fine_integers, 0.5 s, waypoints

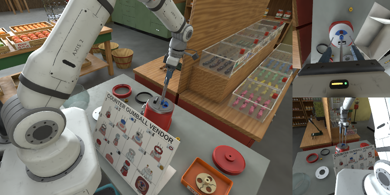R 577 199 306, -17 2 -99, -70 -71 11, 65. Base. Camera 191 -361 722, 34 70 -63, 91 -42 2
57661,19890,30609,28492,-11763,-2475,6476,0,0,0

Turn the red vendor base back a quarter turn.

58076,19096,30579,29070,-9524,-2522,7721,11,3,0
